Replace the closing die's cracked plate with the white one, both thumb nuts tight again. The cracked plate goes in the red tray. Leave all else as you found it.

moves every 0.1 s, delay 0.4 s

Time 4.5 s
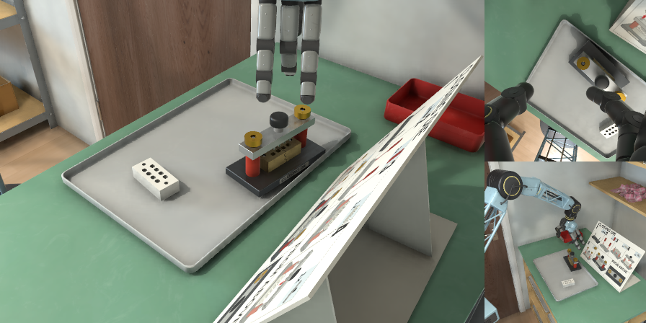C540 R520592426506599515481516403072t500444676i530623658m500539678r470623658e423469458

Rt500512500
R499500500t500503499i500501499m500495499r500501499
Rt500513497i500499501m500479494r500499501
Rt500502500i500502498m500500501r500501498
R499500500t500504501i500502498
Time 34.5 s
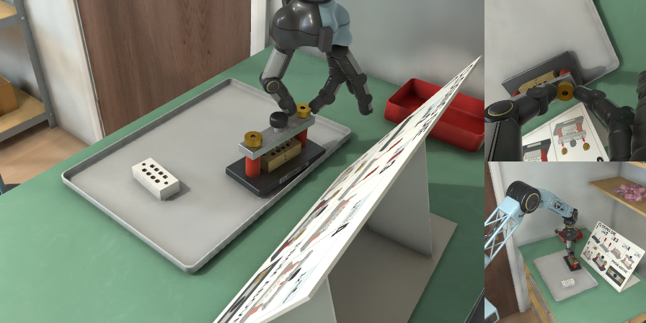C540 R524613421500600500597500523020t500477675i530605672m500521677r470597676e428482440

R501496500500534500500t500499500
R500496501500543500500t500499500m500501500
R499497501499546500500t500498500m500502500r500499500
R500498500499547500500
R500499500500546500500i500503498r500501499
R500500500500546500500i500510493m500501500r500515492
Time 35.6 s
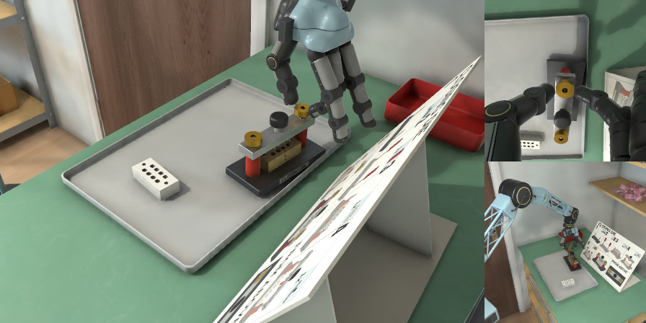C540 R524612421500600500561500421027t500473676i530605672m500524678r470601674e432481453

R500503500500527500500i500505495
Ri500505495
Ri500505496
hold
R500500500500500500500
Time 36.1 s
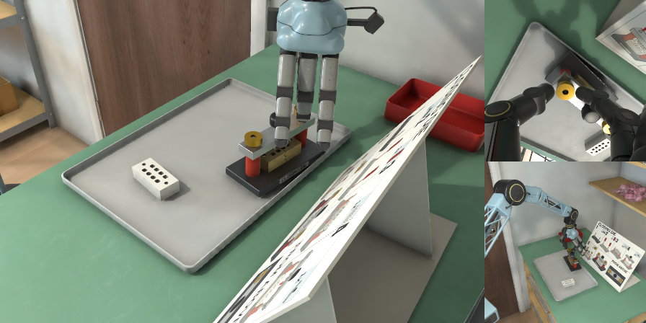C540 R524613421500600500479500402029t500472676i530619662m500525678r470621660e436483463

Ri500505496
Rt500504500i500503497m500497500
R500500501500499500500t500505500i500502498m500496500
Rt500505500
R499500500500499500500t500501500m500499500
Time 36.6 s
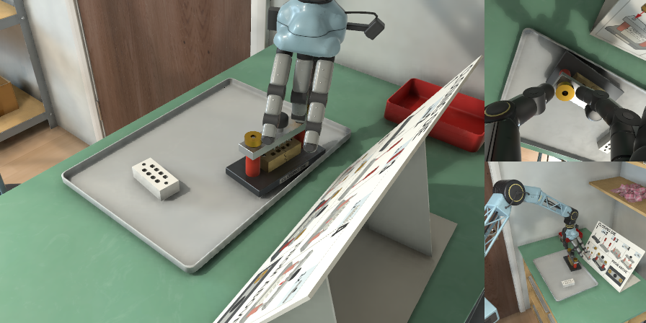C540 R524613421500600500471500404029t500472676i530622659m500525678r470624657e436483464

R499500500500490500500t500505498i500497503m500491497r500497503
R500500500500474500500t500510496i500493506m500483494r500494505
R500500499500461500500t500514494m500478491r500493506
R500500499500456501500t500513495i500492506m500480492r500492506
R500500500501454501500t500514495i500492506m500480492r500492506
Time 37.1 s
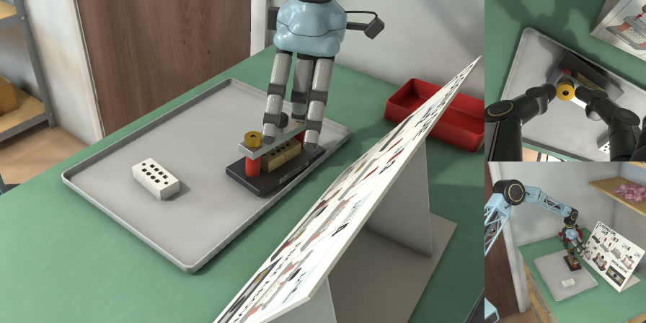C540 R524613421500600500472500404025t500475676i530625657m500524678r470624657e436483464

R500500500501453500500i500492506r500492506
R500500500501453500500i500492505r500492505
R500500500500454500500i500492505r500492505
R500500500501454500500i500492505r500492505
R500500500501453500500i500492505r500492505e493501476
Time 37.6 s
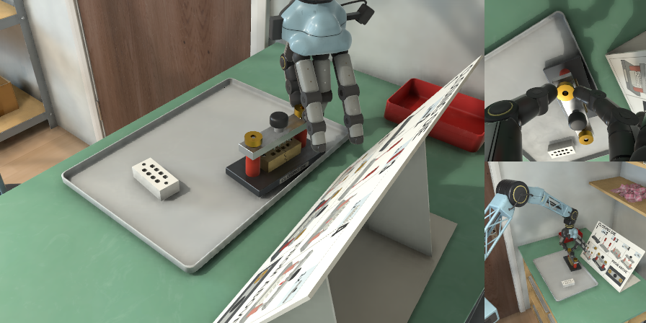C540 R524613421500600500540500408021t500477675i530615664m500521677r470615664e434482456

R500500500501453500500i500492504r500492505
R500500500500454500500
R500500500500464500500
R500500500500483500500i500496501
hold
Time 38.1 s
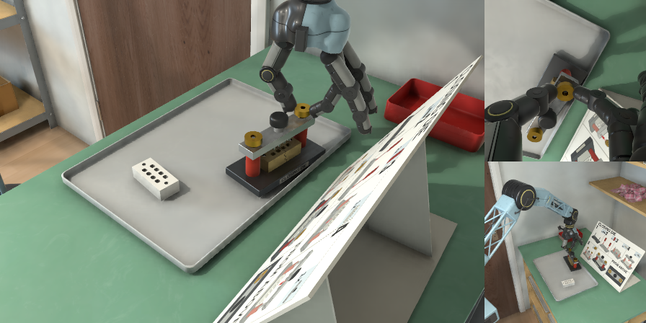C540 R524613421500600500596500473020t500477675i530604672m500521677r470604672e430482445

hold
Rt500510497m500485495
R501499500500503500500t500503499i500501500m500495499
R501497500500518500500t500499500m500501500
R500495500500534500500
